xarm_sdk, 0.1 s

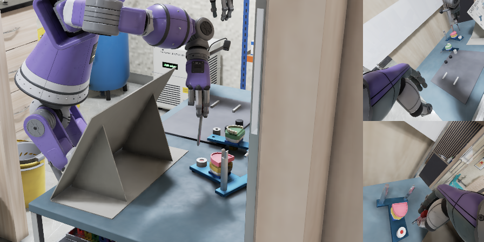R 468 -388 182, 1 -3 -100, 11 -99 3, 9, tips 15 35 124, 23 59 125, 6 59 125, -10 40 66. L 448 265 292, 0 0 -100, -71 71 0, 39, tips 15 -20 124, 24 -73 125, 7 -74 126, -10 -41 66. Base. Camera 647 -1857 798, -15 90 -40, 99 16 0
right.set_servo_cartesian([467.8, -387.6, 182.3, 178.1, -0.3, 6.3])
right.set_gripper_position(81)
right.move_thumb(14.9, 34.8, 124.3)
right.move_index(23.2, 58.9, 125.0)
right.move_middle(5.9, 59.0, 124.8)
right.move_ring(-10.1, 40.0, 66.1)
left.set_servo_cartesian([448.1, 265.4, 291.9, -179.9, 0.0, -135.0])
left.set_gripper_position(343)
left.move_thumb(14.9, -19.7, 124.1)
left.move_index(23.9, -73.2, 125.3)
left.move_middle(6.6, -73.7, 125.6)
left.move_ring(-10.1, -40.8, 65.7)
base.move(0.0, 0.0, 0.0)

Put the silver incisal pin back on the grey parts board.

right.set_servo_cartesian([467.2, -387.7, 199.7, 178.1, -0.2, 6.2])
right.set_gripper_position(80)
right.move_thumb(15.0, 34.9, 124.3)
right.move_middle(5.9, 58.8, 124.6)
right.move_ring(-10.1, 39.9, 65.7)
left.set_servo_cartesian([447.9, 265.4, 292.0, -179.9, 0.0, -135.0])
left.move_index(24.0, -73.9, 125.1)
left.move_middle(6.1, -74.2, 125.8)
left.move_ring(-10.1, -40.8, 65.8)
base.move(0.0, 0.1, 0.0)
